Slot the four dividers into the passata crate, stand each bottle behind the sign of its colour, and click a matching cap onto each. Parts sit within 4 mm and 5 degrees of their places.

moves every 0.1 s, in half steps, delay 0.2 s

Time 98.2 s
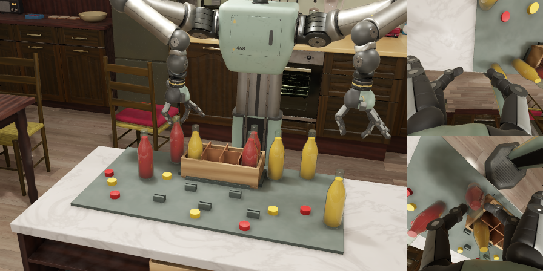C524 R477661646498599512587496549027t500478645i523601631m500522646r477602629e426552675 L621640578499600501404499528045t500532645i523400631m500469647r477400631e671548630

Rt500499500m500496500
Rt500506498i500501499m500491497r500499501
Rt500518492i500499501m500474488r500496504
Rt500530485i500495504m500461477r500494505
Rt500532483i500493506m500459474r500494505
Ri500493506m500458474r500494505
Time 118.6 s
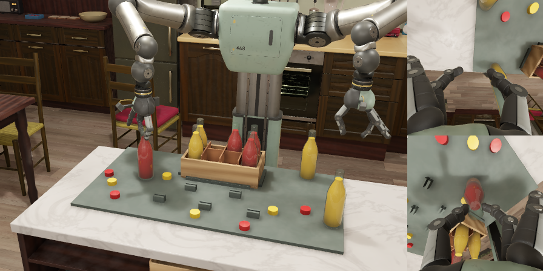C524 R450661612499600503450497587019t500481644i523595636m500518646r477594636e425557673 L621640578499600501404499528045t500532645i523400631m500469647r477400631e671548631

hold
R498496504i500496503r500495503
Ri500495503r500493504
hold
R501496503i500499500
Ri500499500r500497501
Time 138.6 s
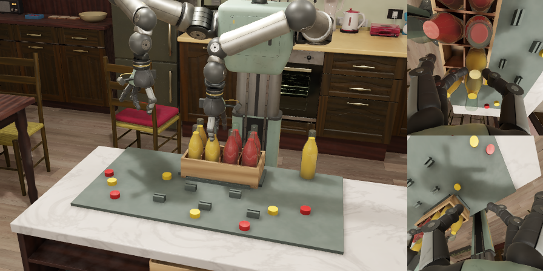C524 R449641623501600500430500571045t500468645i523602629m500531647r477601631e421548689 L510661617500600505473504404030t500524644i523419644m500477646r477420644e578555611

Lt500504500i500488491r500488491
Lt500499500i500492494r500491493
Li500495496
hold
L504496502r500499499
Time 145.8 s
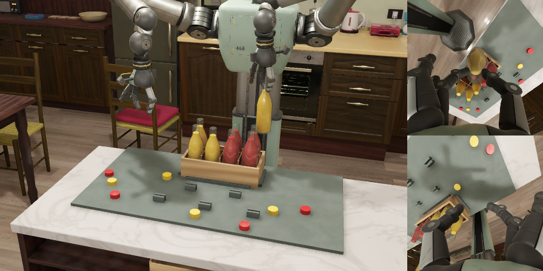C524 R449641623501600500430500571045t500468645i523602629m500531647r477601631e421548689 L549620640510599507525504403019t500520644i523422645m500483646r477421645e616523621

L405496544
L404504531
L413514506
L427522482
L443530456
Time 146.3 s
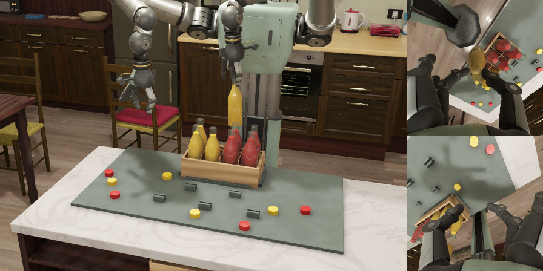C524 R448641623501600500430500571045t500468645i523602629m500531647r477601631e421548689 L526622648511599508525505403019t500520644i523422645m500483646r477421645e589524624

L457538441
L476532443
L489522457
L498510475
L501502487
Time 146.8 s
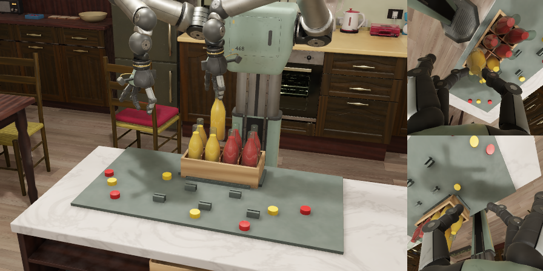C524 R449641623501600500429500571045t500468645i523602629m500531647r477601631e422548689 L514631635510599508525506403019t500520644i523422645m500483646r477421645e579531623

L502498496
hold
hold
hold
hold
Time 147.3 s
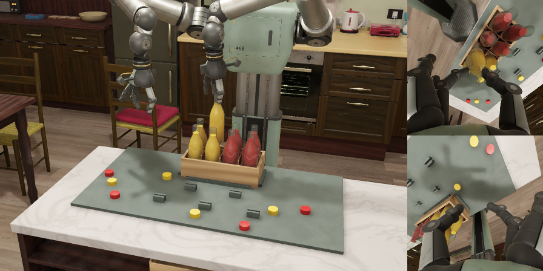C524 R449640623501600500430500571045t500468645i523602629m500531647r477601631e421548689 L514633633510599508525505403019t500520644i523422645m500483646r477421645e578531623

hold
L505494503
hold
hold
L504494502
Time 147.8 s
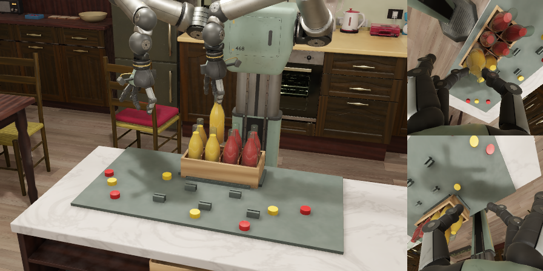C524 R449641623501600500430500571045t500468645i523602629m500531647r477601631e421548689 L514633633510599508525505403019t500520644i523422645m500483646r477421645e579531623

hold
hold
L505494503499500502500
L508494502498500504500
L508494502497500505500
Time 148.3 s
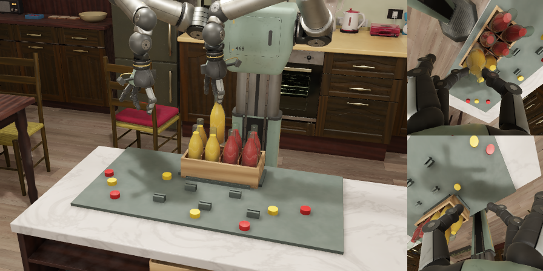C524 R448641623501600500430500571045t500468645i523602629m500531647r477601631e421548689 L514633633509599508525505403019t500520644i523422645m500483646r477421645e579531622

L507494503499502506500
L505494503
L505494503499500502500
L504494502
hold
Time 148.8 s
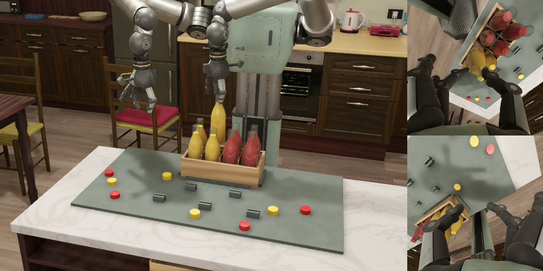C524 R449641623501600500430500571045t500468645i523602629m500531647r477601631e421548689 L515632633505600507524505403019t500520644i523422645m500483646r477421645e583531621

hold
hold
L503500503
L504504506
L504508506
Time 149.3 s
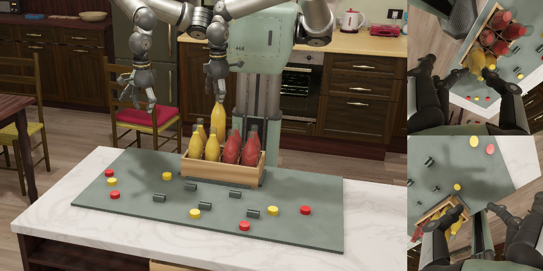C524 R449641623501600500430500571045t500468645i523602629m500531647r477601631e421548689 L515633633506600507524505403019t500520644i523422645m500483646r477421645e582531621

L501512503
L501524498
L502536496
L503552499
L502560501e479536488
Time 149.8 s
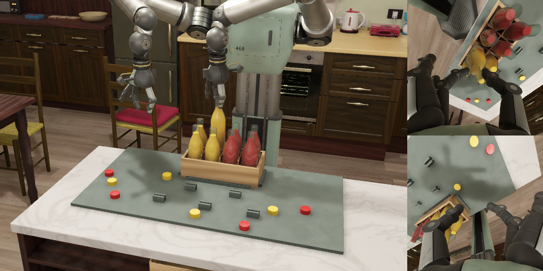C524 R449641623501600500430500571045t500468645i523602629m500531647r477601631e421548689 L515641633506600507524505403019t500520644i523422645m500483646r477421645e580535619

L504556502e480532491
L504548502e482530492
L504534502e487524494
L504522502e491518496
L503512503e492512498
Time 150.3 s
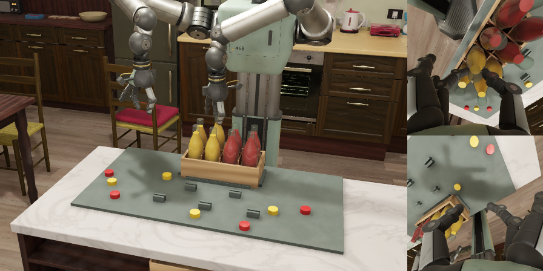C524 R449641623501600500430500571045t500468645i523602629m500531647r477601631e421548689 L515655633506600507524505403019t500520644i523422645m500483646r477421645e576544616

L503508503e494508499
L504510502e495510497
L504514500e495512497
hold
hold
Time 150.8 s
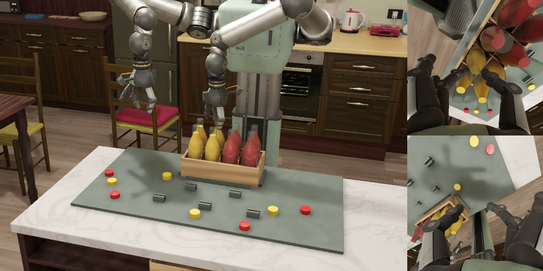C524 R449640623501600500430500571045t500468645i523602629m500531647r477601631e421548689 L515658633505600507524505403019t500519644i523422645m500483646r477421645e575546615

hold
L505518503t500477490m500535482r500501500
L505520503t500492498m500513496
Lt500501500m500501500r500499500
L505518503m500500501r500499500
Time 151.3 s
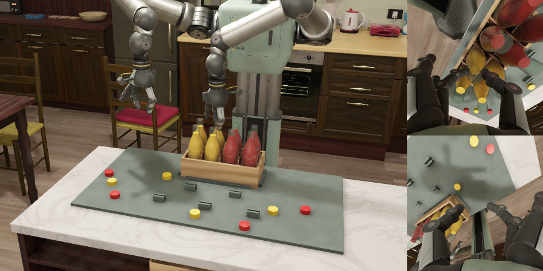C524 R449640623501600500430500571045t500468645i523602629m500531647r477601631e421548688 L515658633505600507524505403020t500519643i523422645m500482646r477422645e575546615

L504508502t500501500
L504494502t500501500m500501500
L505474504t500503500m500499499
L505456503t500508500i500492496m500493499r500493496
L508450497t500513500i500486493m500488499r500487492
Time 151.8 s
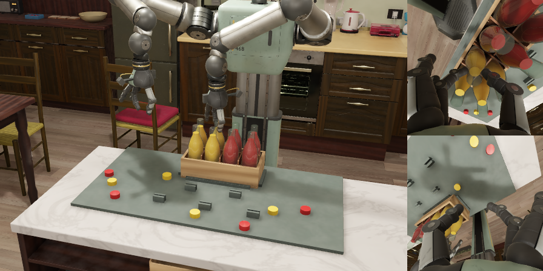C524 R448641623501600500430500571045t500468645i523602629m500531647r477601631e421548689 L515658633505600507524505403025t500522644i523422645m500480647r477420645e575546615

L511454485t500513501i500486492m500487500r500483489
L521466459t500509501i500487491r500487491
L532476435t500504501i500488491r500489492
L538486416m500499500r500493494e539488492
L539494406499500502500i500494495e535492492
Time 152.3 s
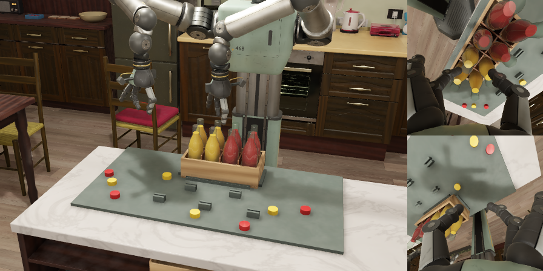C524 R448641623501600500430500571045t500468645i523602629m500531647r477601631e421548689 L519648624505600507524505403052t500535645i523404634m500466646r477402633e583540615

L536502402
L534506403499500502500r500496496
L531510404r500496496
L533516405497500501500r500496496
L539530410497500503500r500496496
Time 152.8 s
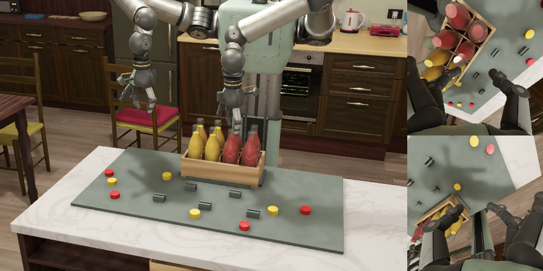C524 R449640623501600500430500571045t500468645i523602629m500531647r477601631e421548689 L527648597504600507524506403052t500536645i523398629m500466646r477401633e591541612

L543546421r500496496e516546474
L548558430r500496496e521564470
L551564438497498501500e522570471
L552570445e526576472
L554572450497500501500e527580475
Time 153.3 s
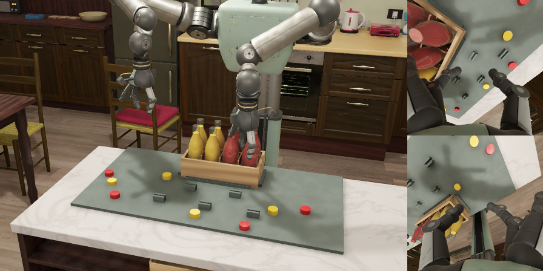C524 R449641623501600500430500571045t500468645i523602629m500531647r477601631e421548689 L537662575502600506524505403052t500536645i523398629m500466646r477402633e596554605

L554576454r500496496e526574481
L553576456497500503500e519572487
L553576461e518568490
L552574464e510564492
L541558473r500496496e503556497
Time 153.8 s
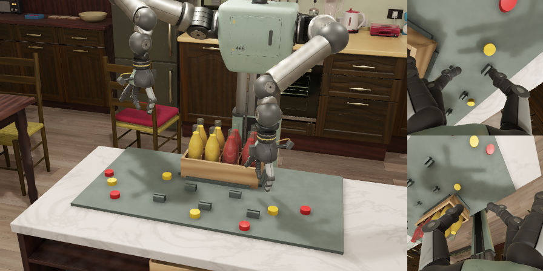C524 R449641623501600500430500571045t500468645i523602629m500531647r477601631e421548689 L551683562500600504525504403052t500536645i523398629m500466646r477402633e603573600

L530542483e501546498
L517520492e499526502
hold
Lr500496496
hold
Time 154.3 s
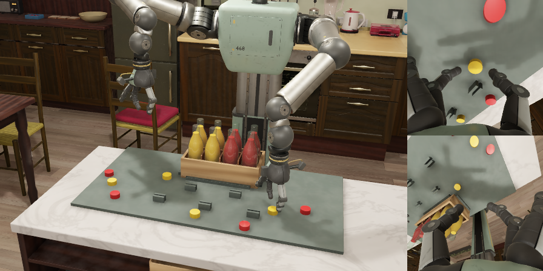C524 R449641623501600500430500571045t500468645i523602629m500531647r477601631e421548689 L557693556500600504525504403052t500536645i523398629m500466646r477403634e605582600

L501498503
hold
Lr500496497
L499498502
hold
Lr500496496
L503500503
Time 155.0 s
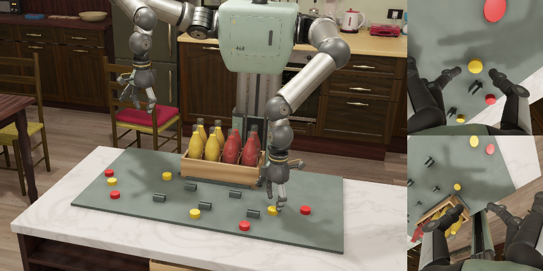C524 R449640623501600500430500571045t500468645i523602629m500531647r477601631e421548689 L557693556500600504525504403052t500536645i523398629m500466646r477401633e604582600

Lr500496497
L503504503t500496500m500503501r500497497
L501512503499500502500t500495500m500505501r500497497
L501522503498502504500t500495500m500505500
L503526503t500495500m500506500
